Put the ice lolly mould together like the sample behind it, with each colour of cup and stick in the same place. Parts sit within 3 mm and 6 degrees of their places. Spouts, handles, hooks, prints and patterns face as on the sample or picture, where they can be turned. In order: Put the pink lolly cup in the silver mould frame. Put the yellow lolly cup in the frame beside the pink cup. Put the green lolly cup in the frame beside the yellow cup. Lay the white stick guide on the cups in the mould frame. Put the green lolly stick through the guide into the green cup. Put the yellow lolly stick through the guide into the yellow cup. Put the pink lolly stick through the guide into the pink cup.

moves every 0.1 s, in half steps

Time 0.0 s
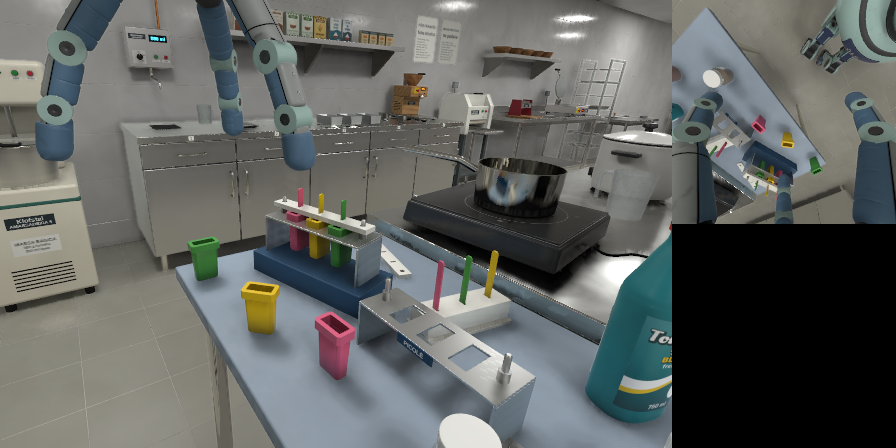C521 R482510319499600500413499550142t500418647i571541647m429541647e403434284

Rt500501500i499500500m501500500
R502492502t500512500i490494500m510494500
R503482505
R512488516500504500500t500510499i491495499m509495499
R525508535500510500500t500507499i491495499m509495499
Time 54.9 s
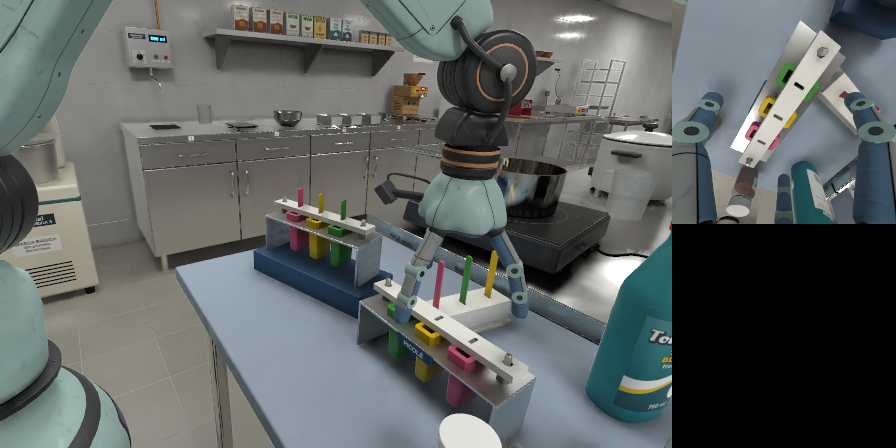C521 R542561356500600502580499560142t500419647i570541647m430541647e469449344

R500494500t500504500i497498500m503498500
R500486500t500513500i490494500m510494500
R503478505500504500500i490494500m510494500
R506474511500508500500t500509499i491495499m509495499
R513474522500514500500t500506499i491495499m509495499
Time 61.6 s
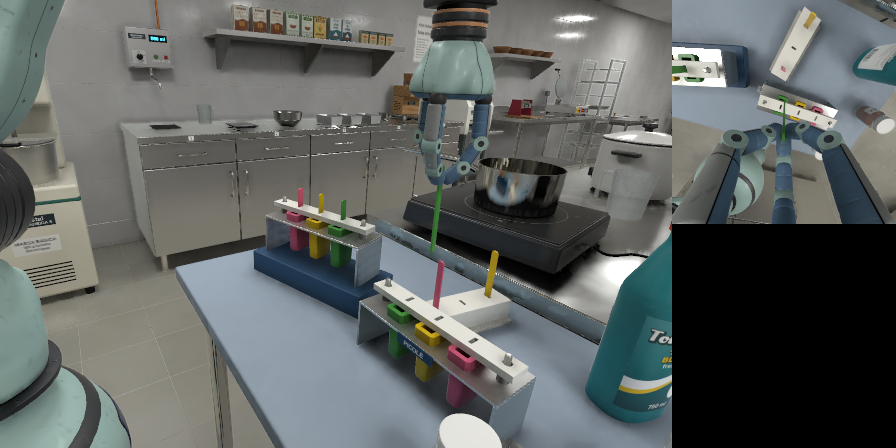C521 R537528369501600501535500406001t500491646i507504646m493504646e455442345

R462546471500552500500
R477550482500534502500m505496497
R489544490500514502500
R499532496500504500500
R500520500
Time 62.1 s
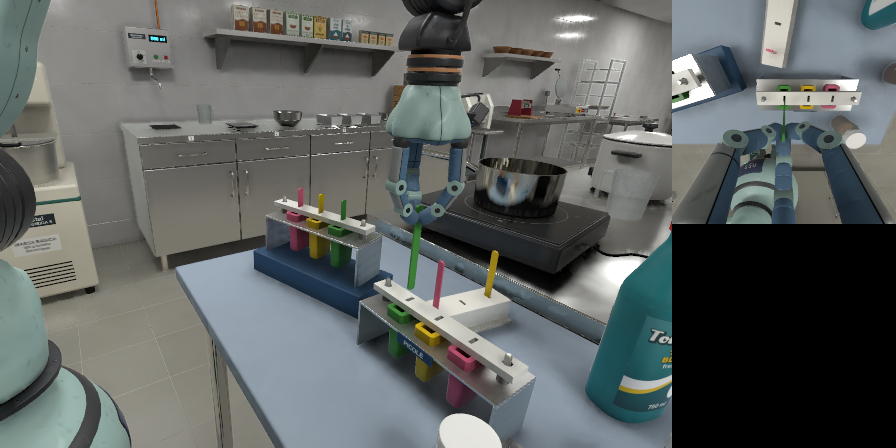C521 R531539365500600501509501400001t500491646i507504646m493503646e453441344

R500510500
R500506500
hold
hold
hold
R500502500
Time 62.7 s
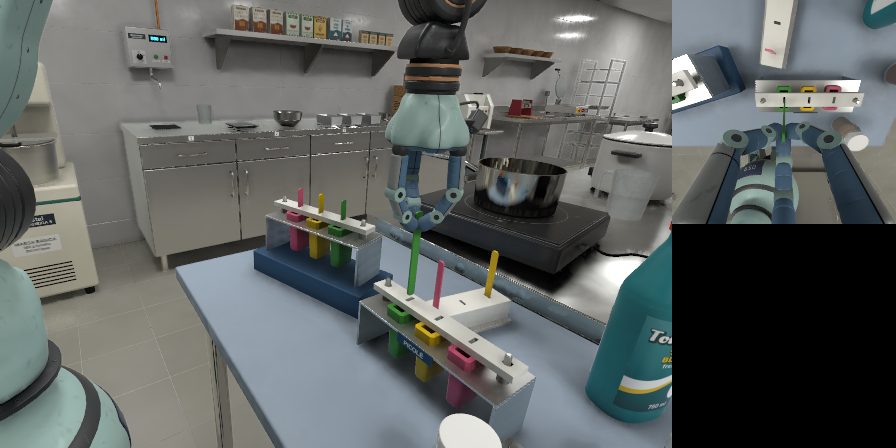C521 R531540365500600501509501400001t500491646i507504646m493503646e453442344

R500506502
R500510502
R500512502
R500510500
R500510500
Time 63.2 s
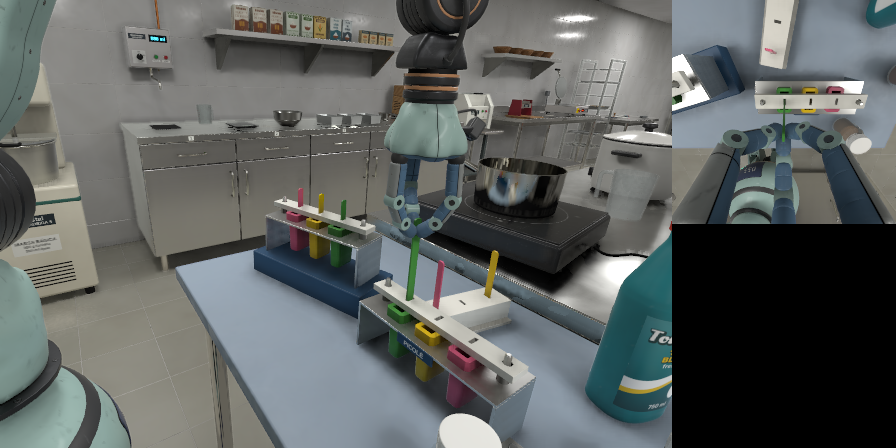C521 R531543365500600501509501400001t500491646i507504646m493503646e454442344

R500510500
hold
R500502500
hold
Rt500505497i495496497m505498497
R500504500
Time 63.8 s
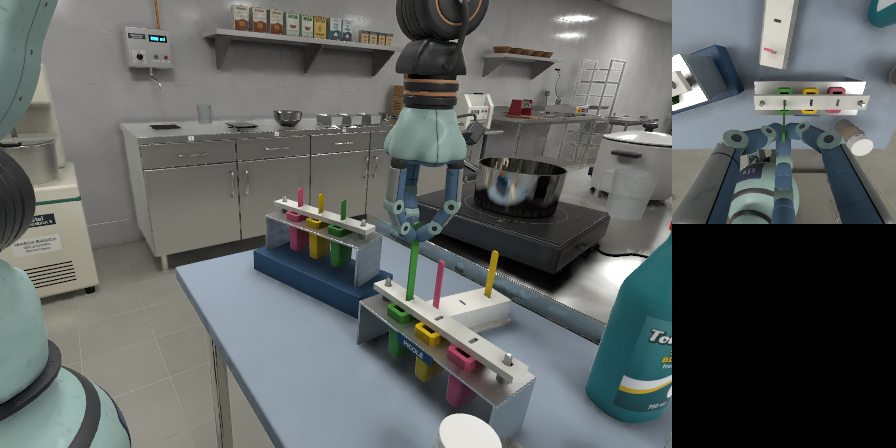C521 R531544365500600501509501400001t500491646i507504646m493503646e455442345

R502520498500502502500
R503538496502504502500
R503558496
R500568498502500500500
R500562500
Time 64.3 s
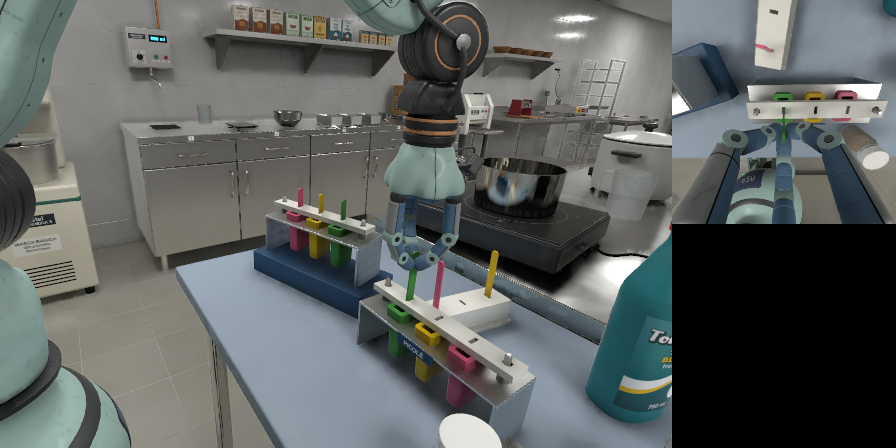C521 R531556365499600501507502400001t500491646i508504646m493504646e460445346

R500546500
R500530500
R500516500
hold
R500502500
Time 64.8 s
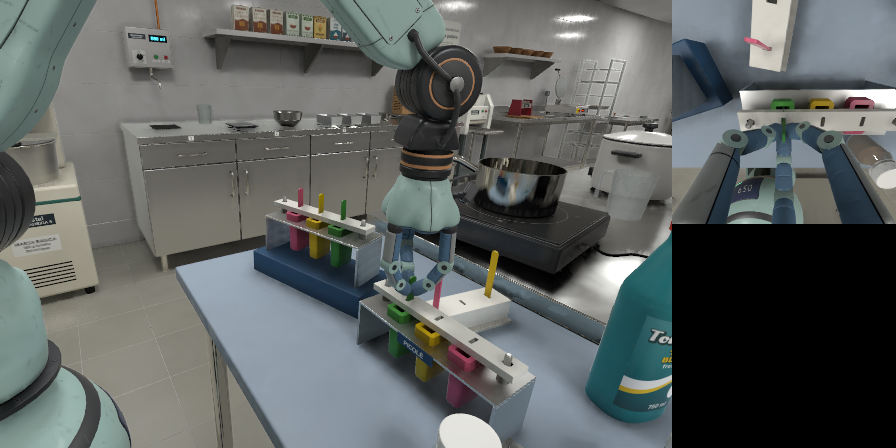C521 R531563365499600502508502400001t500491646i507504646m493504646e464447347

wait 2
Rt500503498i496497498m503498498
Rt500501500i499499500m501499500
Rt500499500i501501500m499501500
Rt500497500i503502500m497502500
Rt500497500
hold
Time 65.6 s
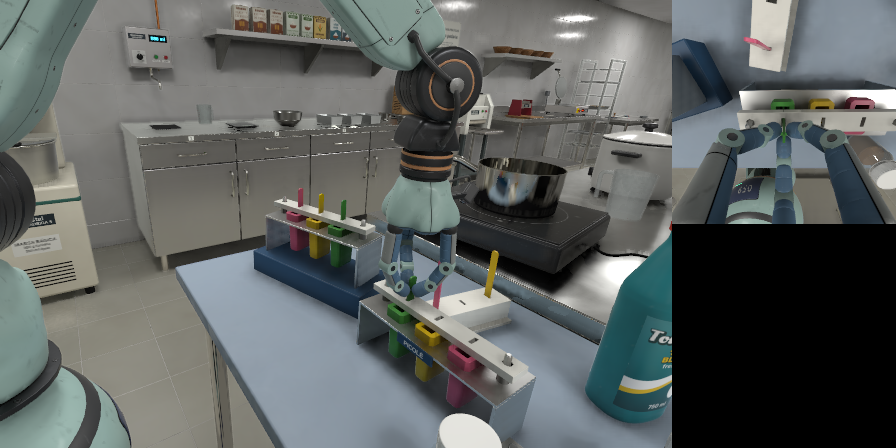C521 R531564365499600502508502400007t500488646i510506646m490505646e464447347

Ri502501500m497502500
Rt500499500i502501500
R500496500t500494500i506503500m494504500
R500482500t500494501m495503501
R502468500t500495501i505503501m495503501
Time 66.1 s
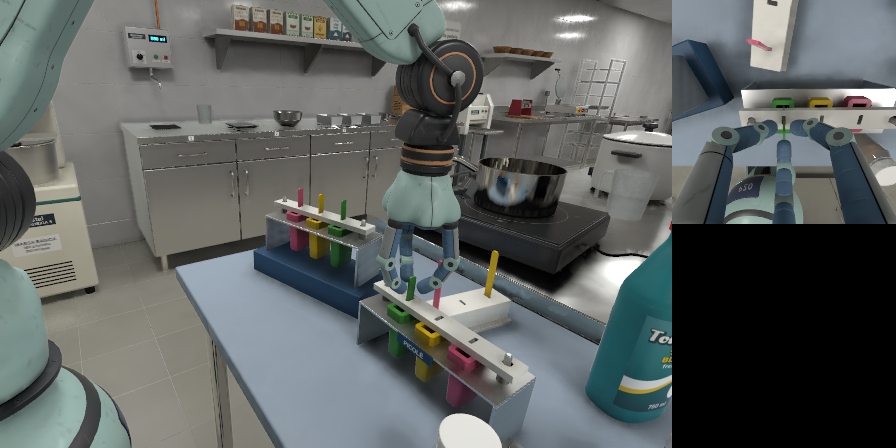C521 R531561365499600502508502400019t500482646i515509646m485509646e463447347

R506460503500494500500
R516460511500484500500
R537464524500466500500t500499500
R555470537498448500500
R569478550498434500500
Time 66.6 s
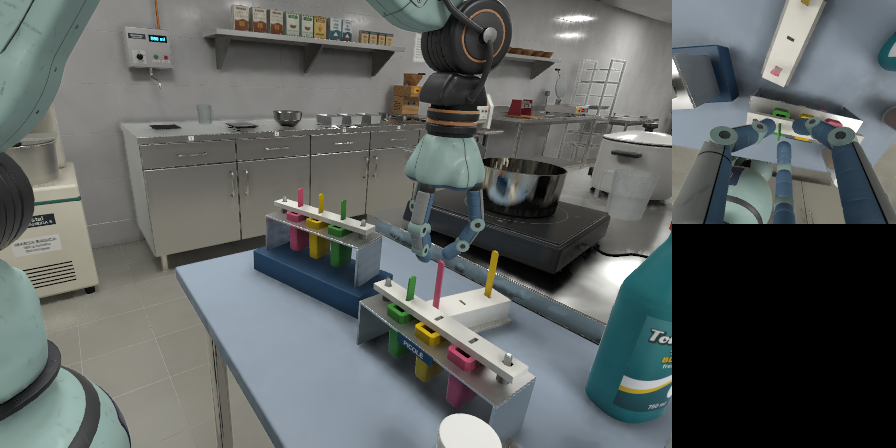C521 R540551371499600501537501407024t500480647i517510647m483510647e465448348

R574484555498428500500
R580486556500424500500
R578490554500424498500
R578498554500424498500
R576504555500426500500
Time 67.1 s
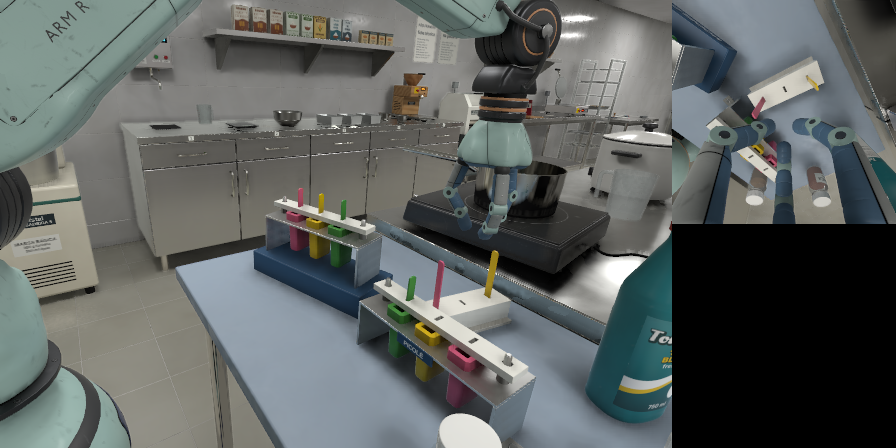C521 R561549386499600500588501453024t500480647i517510647m483510647e481462355

R571516550498432500500
R560528540500444498500
R537534524500464498500
R518532511500482498500
R507526505
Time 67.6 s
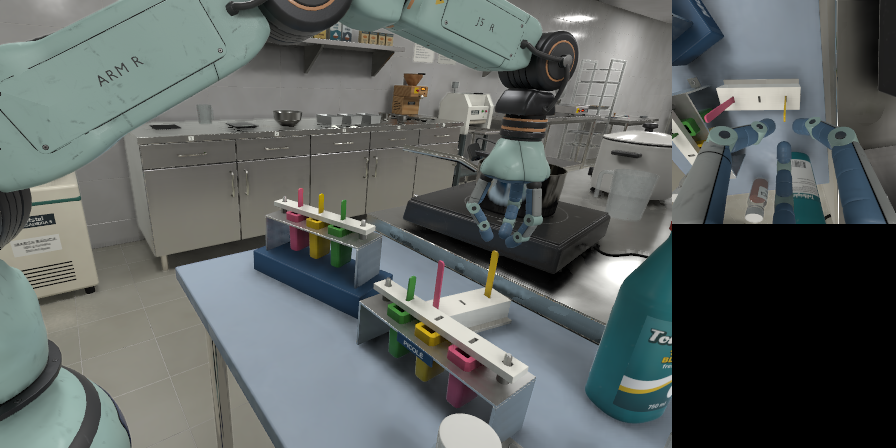C521 R572557393499600499599500489024t500480647i517510647m483510647e492478361

R502518502
R500510500
R500504500
hold
hold
R500502500
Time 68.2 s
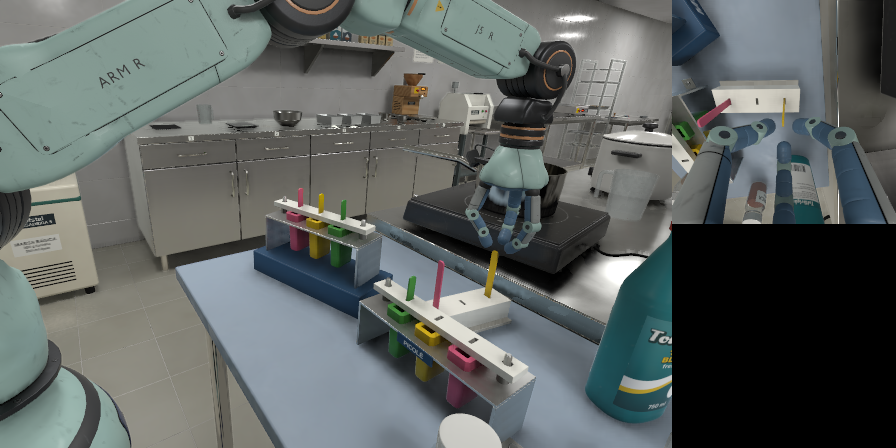C521 R572559394500600499599500489024t500480647i517510647m483510647e493479361

R498512500
R498522500502500500500
R500528500
R500530500502500500500
R500524500
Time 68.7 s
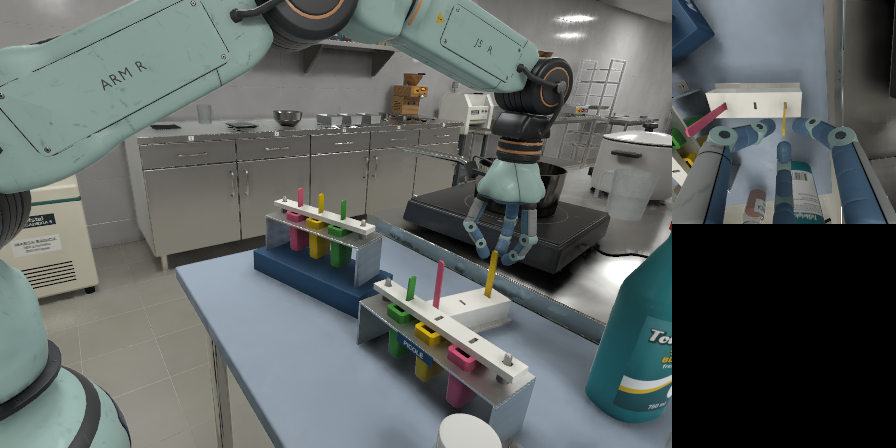C521 R572565394500600500599500489024t500480647i517510647m483510647e494480361

R500514500
R500506500
hold
hold
Rt500505500i495497500m505497500
hold
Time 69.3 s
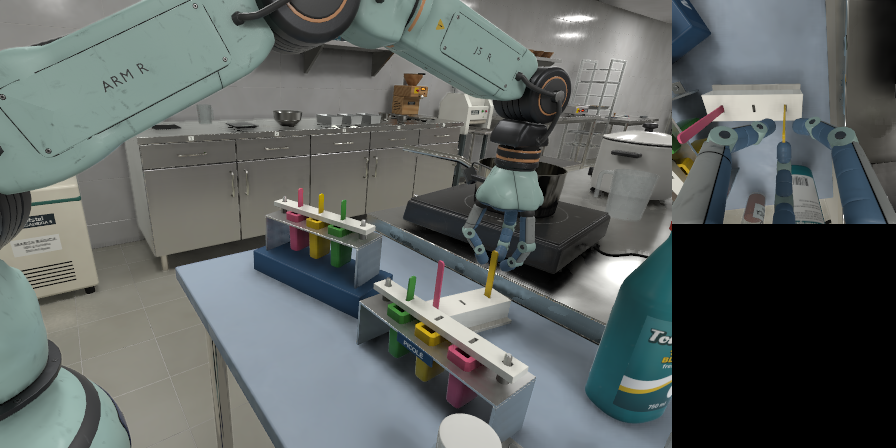C521 R572567394500600500599500489022t500481647i516510647m483510647e494481361

Rt500505500i495497500m505497500
Rt500505500i495497500m505497500
Rt500505500i495497500m505497500
Rt500505500i494497500m505497500
Rt500505499i494497499m505497499
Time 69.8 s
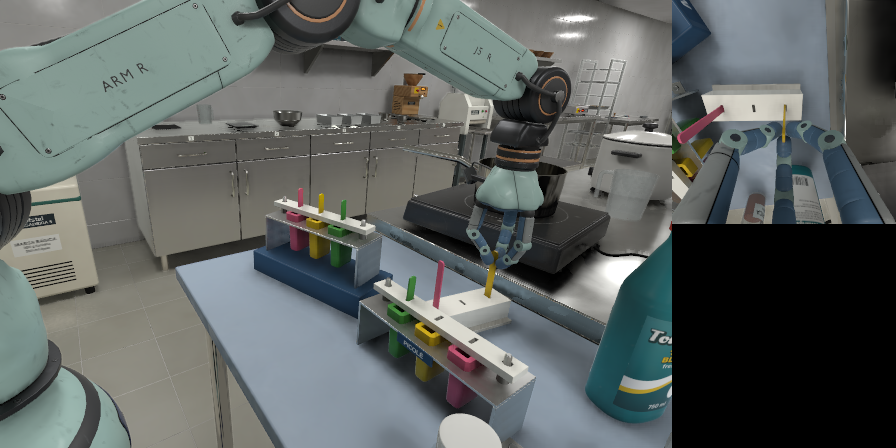C521 R572567394500600500599500489005t500490647i509505648m491505647e494481361

Rt500506500i497498499m505497499
Rt500503498i495497497m505497497
Rt500504497i492495495m507496495
hold
Rt500505497
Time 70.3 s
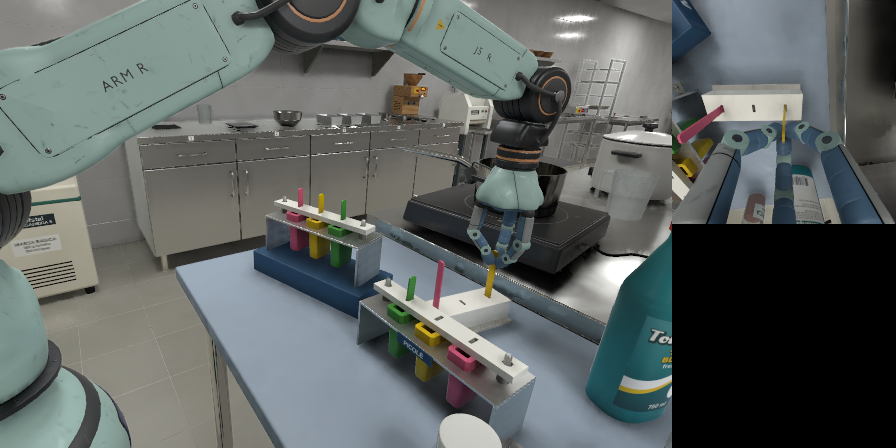C521 R572567394500600500599500489001t500491646i507504647m493504646e494481361

Ri493496496m506497497
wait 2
R500484500
R500464500i493495495m507496496
R500442500
R497430495500504500500
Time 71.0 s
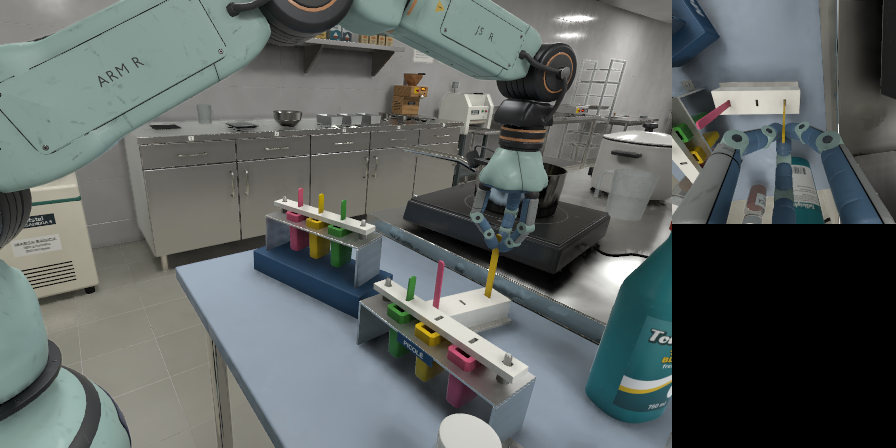C521 R572557394500600500599500488001t500491646i507504647m493504646e493479361

R483424483500518500500
R469428465500534500500
R453434443500554500500
R439444429500570502500
R432454424500578502500
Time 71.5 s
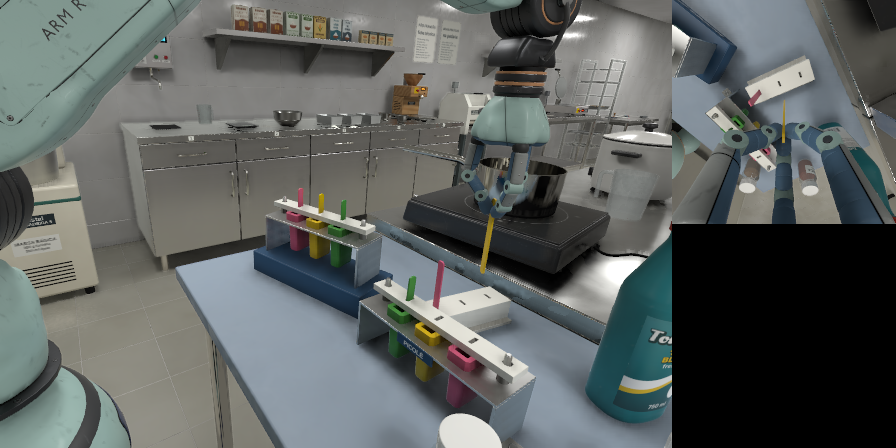C521 R560540380500600501584500445001t500491646i507504647m493504646e481461354

R432464420500580500500
R432472420500580500500
R432478422500578500500
R439492429500572502500
R448504437500562502500
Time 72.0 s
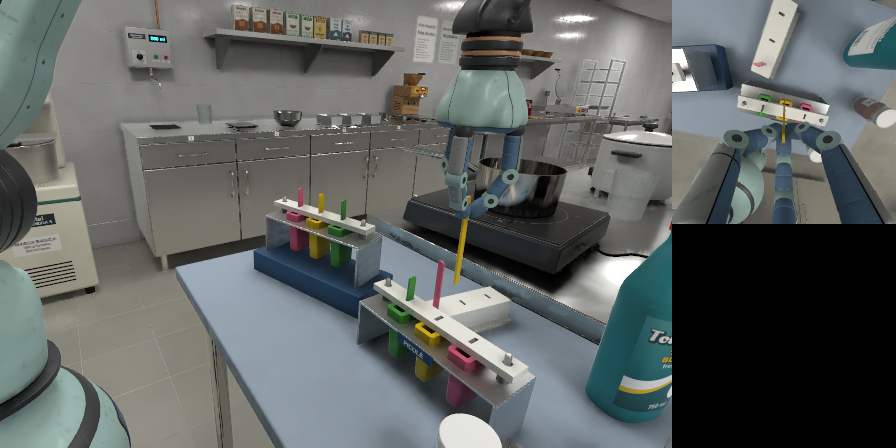C521 R543534359501600501527501404001t500491646i507504647m493504646e462445344

R461518453500546502500
R476526474500528500500
R489526490498512500500
R498518498
R500512500
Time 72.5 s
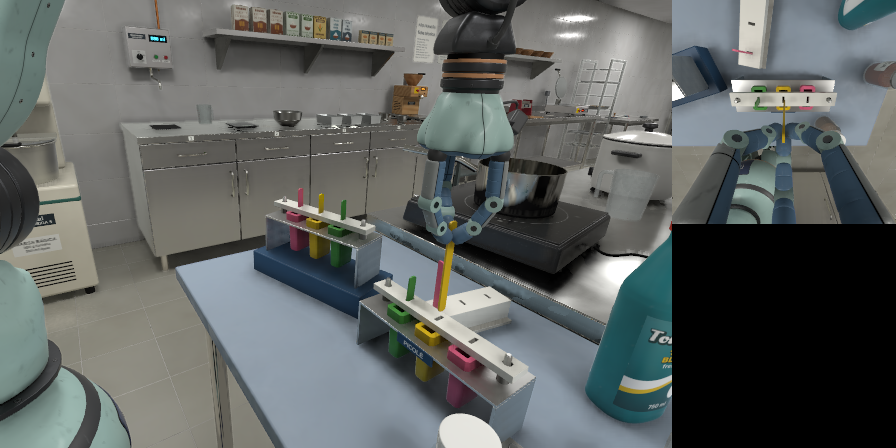C521 R539540354501600500509500400001t500491646i507504647m493504646e458443342

R500508500500500500500
hold
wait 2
R502502500
R501506504
R501508506
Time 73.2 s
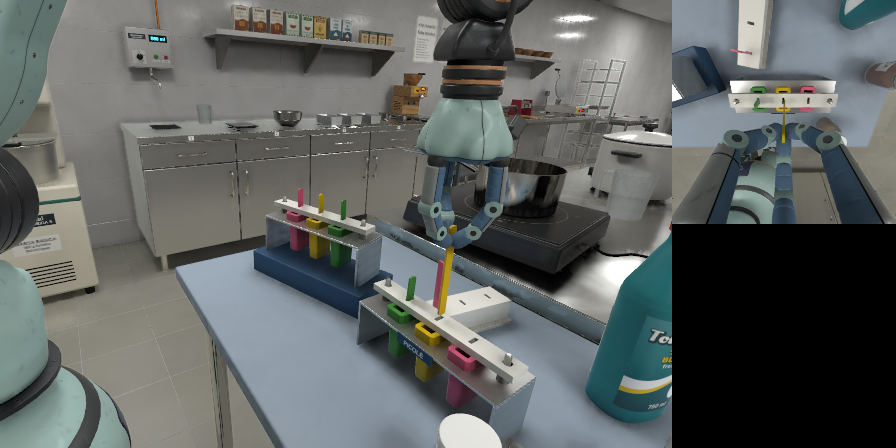C521 R539541354501600500509500400001t500491646i507504647m493504646e458443342

hold
hold
hold
R500500498
R500502498
R498506498
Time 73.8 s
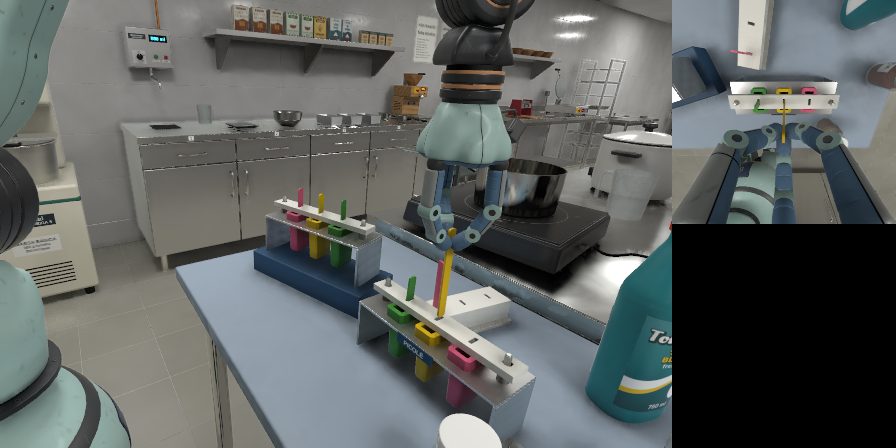C521 R539542355501600500509500400001t500491646i507504647m493504646e459444342

R498508500
R500510500
R500512500
R500508500
R500504500
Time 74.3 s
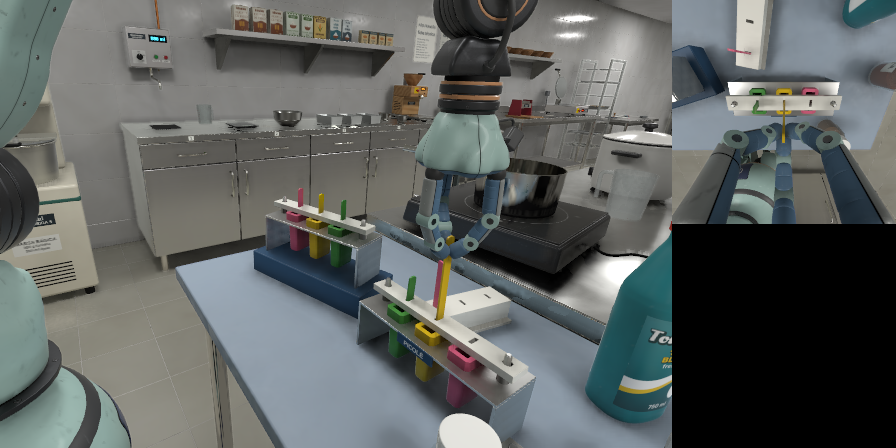C521 R539544354501600500509500400001t500491646i507504647m493504646e460444342

Rt500506497i494495496
R500500500
hold
R500510500
R502528498502500502500
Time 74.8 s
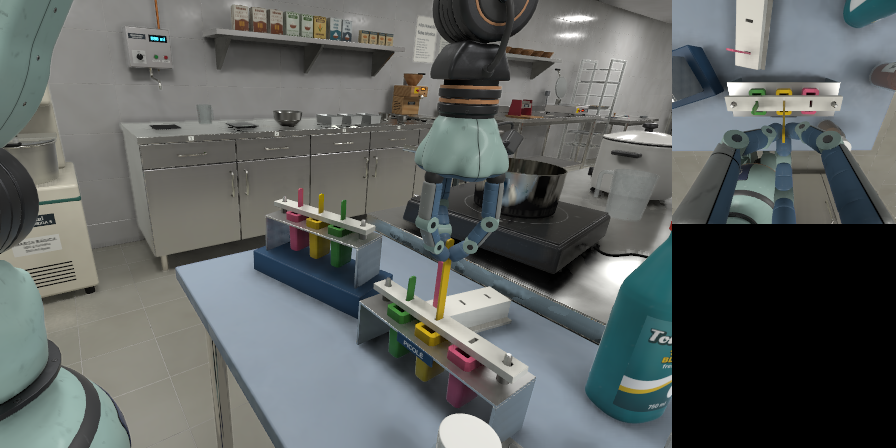C521 R539546354501600501509501400001t500491646i507504647m493504646e460444342

R502550498501500504500
R502568498502500502500
R500570498
R500554500
R500536500
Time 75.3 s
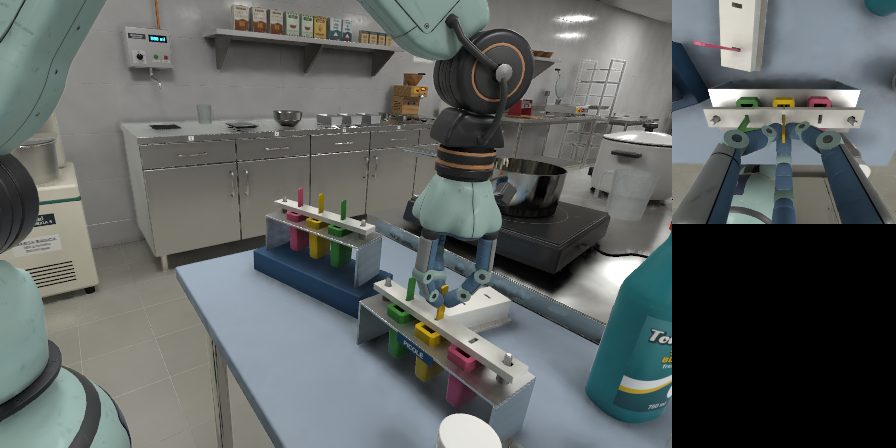C521 R539562354499600502509502400001t500491646i507504647m493504646e468449344

R498524500
hold
R500502500
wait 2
R500502500t500504498i495497498m504498498
Rt500501499i499499499m501499499
Rt500499500i501501500m499501500
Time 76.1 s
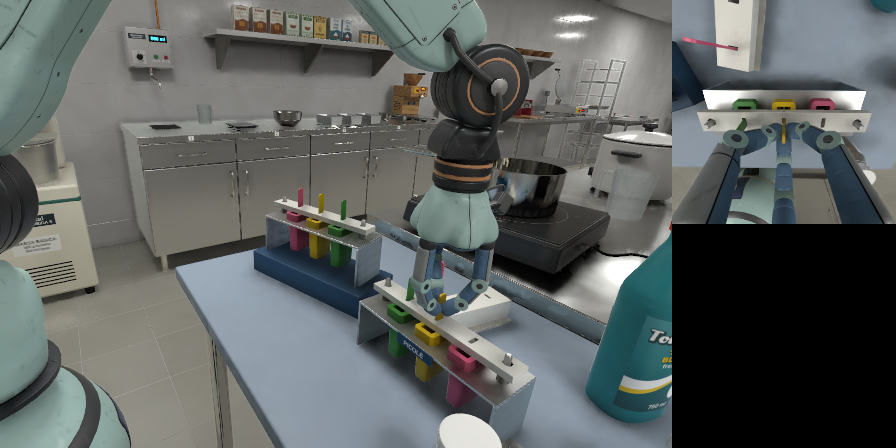C521 R539564354499600502509502400002t500491646i508504647m492504646e469449344

Rt500497500i503502500m497502500
Rt500496500i504502500m496502500
hold
Rm497501500
Rm498501500
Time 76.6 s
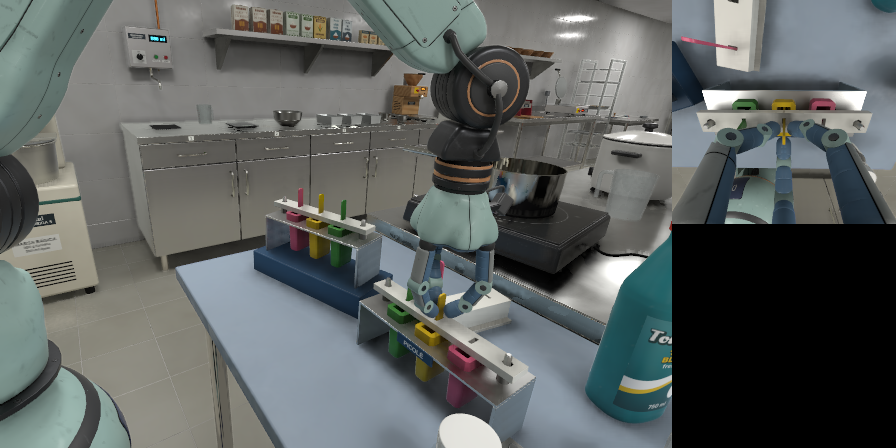C521 R539564354499600502509502400011t500487646i512507647m488506646e469449344

R500496500t500495500i505503500m495503500
R500484500
R500470502500498500500t500495500i505503500m496503500
R501460504500494500500
R504458513500484500500i501501500
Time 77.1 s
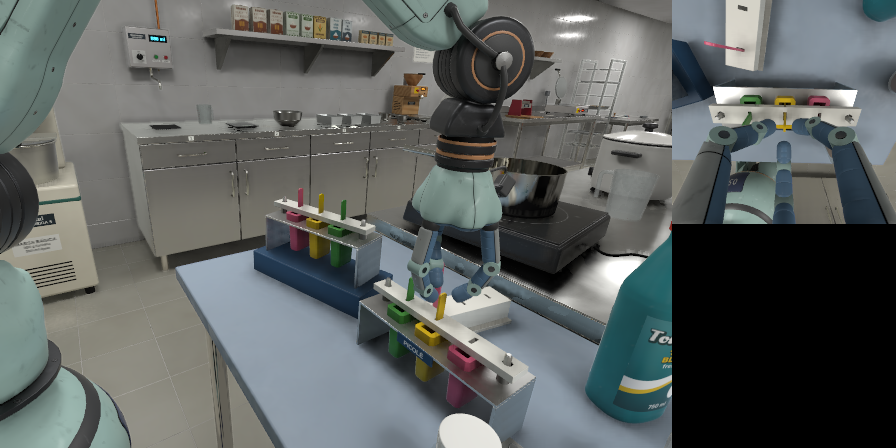C521 R539557355499600502512502401023t500481646i517510647m483510646e466448343

R510462528498464502500
R514468541498444502500
R514476549500432500500
R514482551500428500500
R515488553500426500500
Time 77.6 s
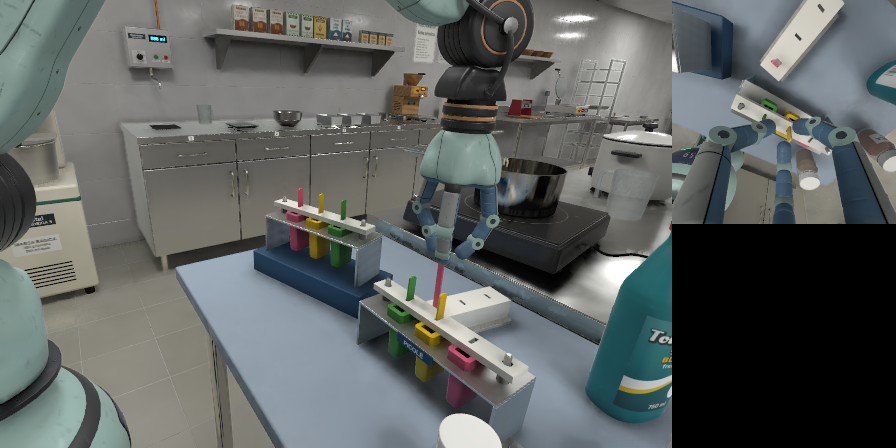C521 R542550367499600500564501423023t500480646i517510647m483510646e466448347

R515492553500426500500
R515498553500426502500
R516504551500428502500
R514518547500434500500
R512530540502444500500
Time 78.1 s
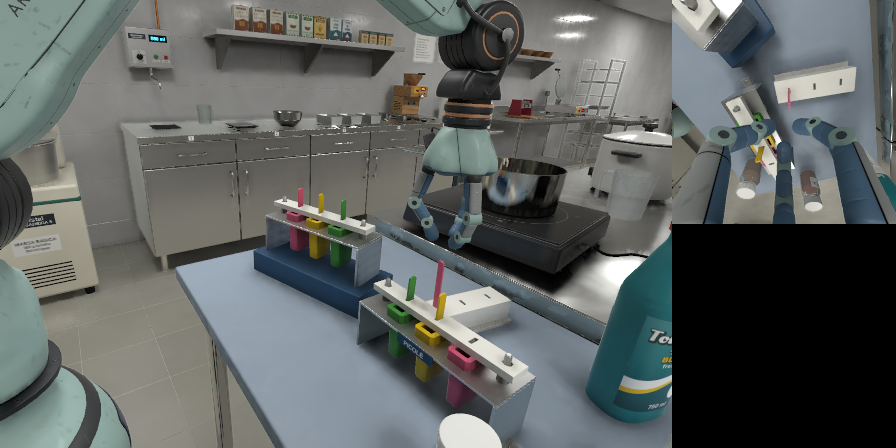C521 R546552380498600499597501478023t500480646i517510647m483510646e471453352

R506536525502464500500
R504534511500484500500
R502524502
R500516500
R500510500
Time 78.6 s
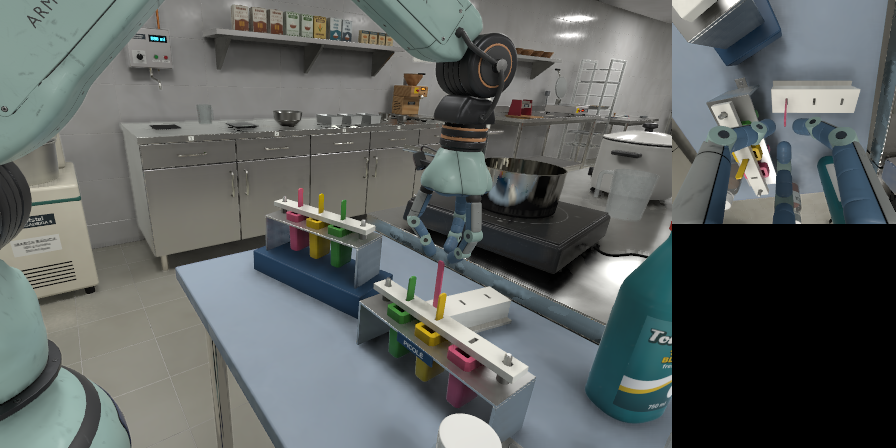C521 R547559383498600499599502489023t500480646i517510647m483510646e475457355

hold
R500502500
hold
hold
R500502500
R502516500502498498500
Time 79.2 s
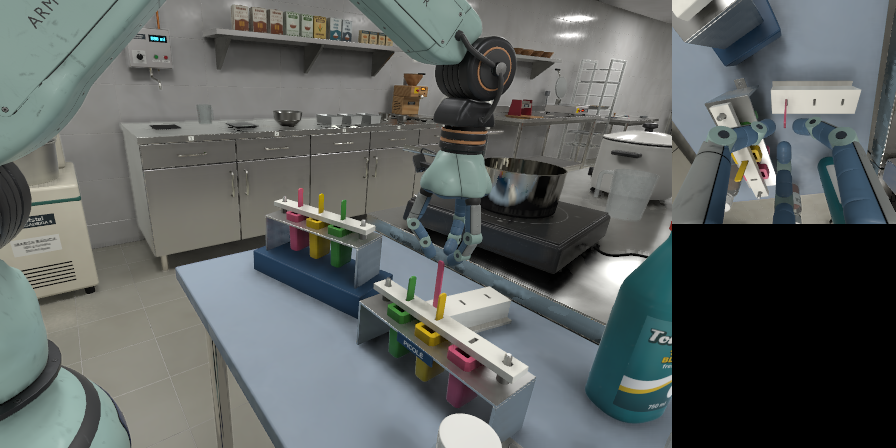C521 R547560383498600499599501489023t500480646i517510647m483510646e475457355

R502532500503498496500
R500534500
R500526500
R500514500
hold
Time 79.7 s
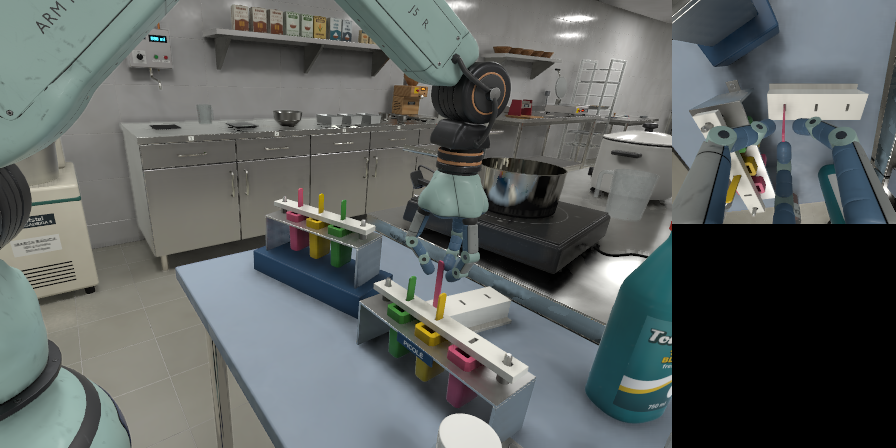C521 R547566383500600500599500490023t500480646i517510647m483510646e477459356

hold
Rt500504500i496497500m503498500
hold
Rt500504501i496497500m503498501
Rt500504501i495498500m504498501
Rt500504500i495498500m504498500
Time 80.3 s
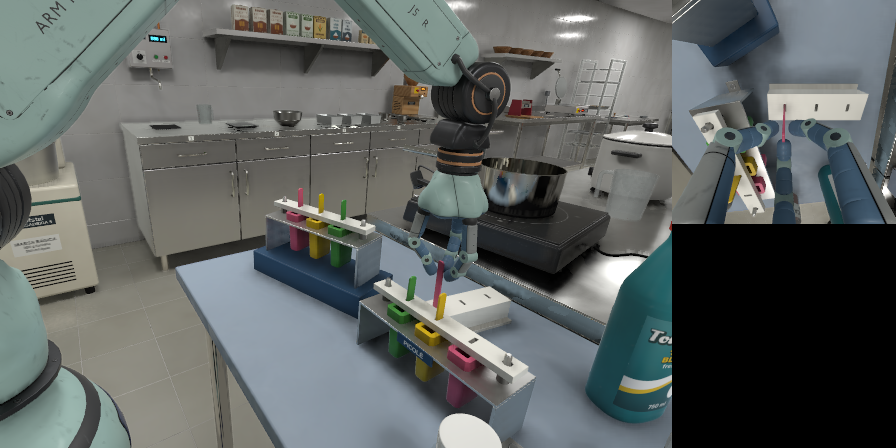C521 R547566383500600500599500490014t500485647i513507647m486508647e477459356

Rt500506500i495498500m505497500
Rt500506500i495497500m505497500
Rt500505500i495497500m505497500
Rt500501499i499499499m505497499
Rt500503498i496497497m504498497
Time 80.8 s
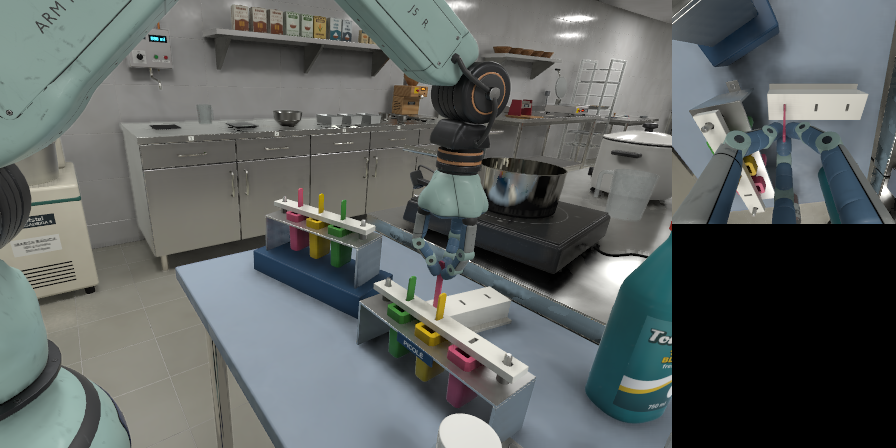C521 R547566383500600500599500490003t500491647i508505648m492505648e477459356

Rt500507496i492495495m507496495
Rt500506498i494496497m504497497
Rt500505498
R500496500
R500482500
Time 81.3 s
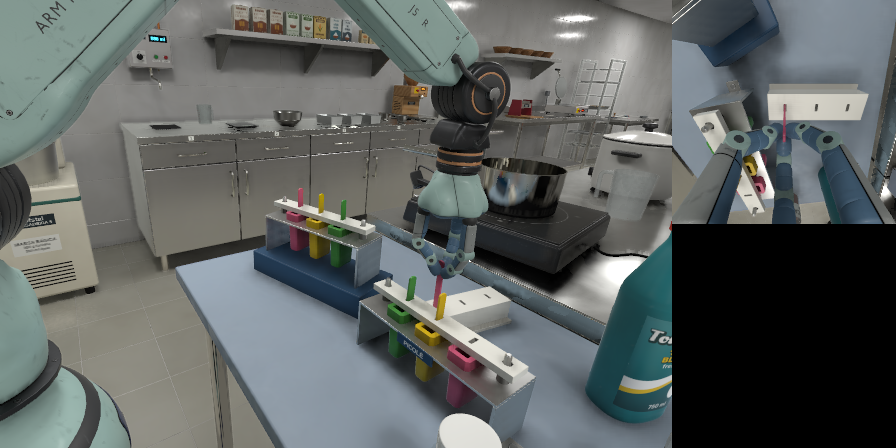C521 R547566383500600500599500490001t500492647i508505647m493504647e476459356

R500464500
R498442498
R499426494500504500500
R499416480500522500500
R499416459500542500500
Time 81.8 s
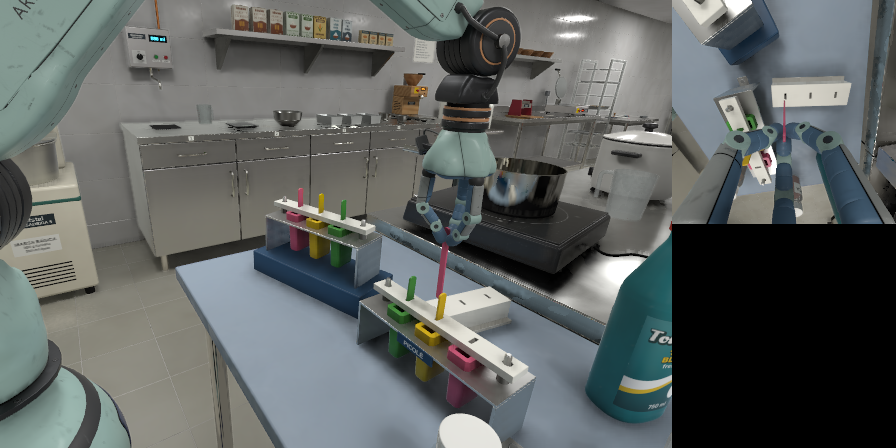C521 R547550381500600500599500483001t500492647i508505647m492504647e471453353

R498424439502562500500
R498434425502576500500i494495496m505497497
R499448421500580500500t500505497i493495496
R499454421500582500500t500506497
R497466422500580502500m506497497
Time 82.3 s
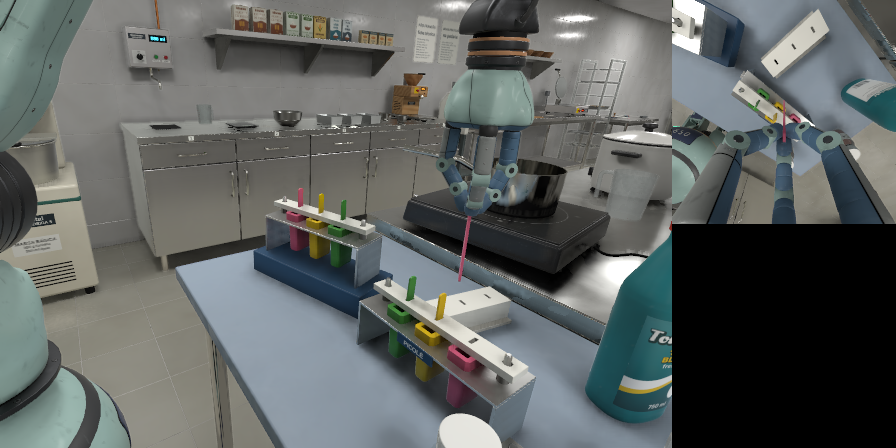C521 R547533362501600501567501425001t500492647i507505647m493504647e464446344

R497476420500580502500i492494495
R498500429500570500500
R498522441498560500500
R498538461498540500500
R501544480498522500500
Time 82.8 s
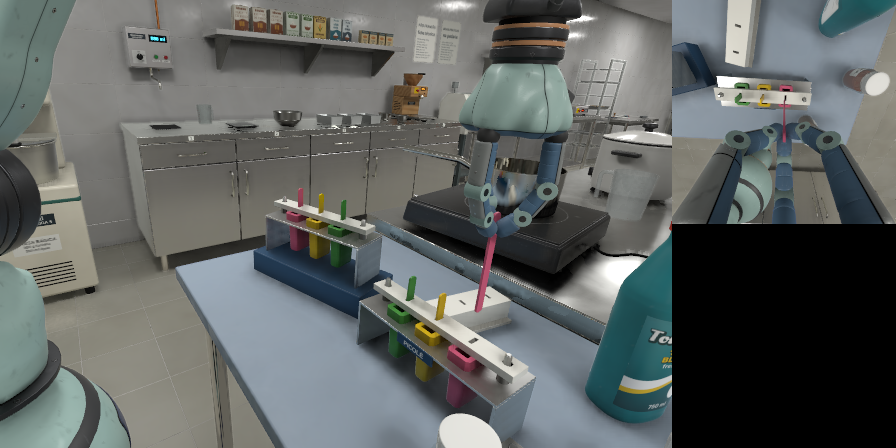C521 R546534344501600501513501401001t500492647i507505647m493504647e463445339

R499536494
R500524498500502500500
R500514500
R500506500
hold
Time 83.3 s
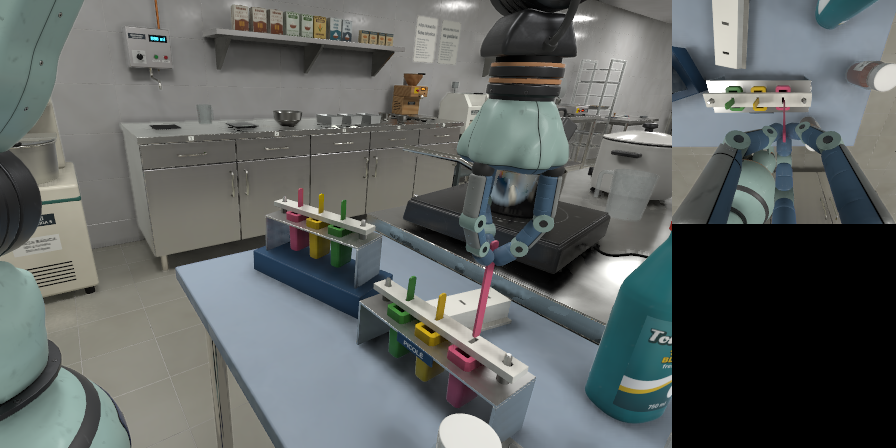C521 R546540343501600501509501400001t500492647i507505647m493504647e464446339

hold
R500502502
R499504504
R499508504
R499506504
hold
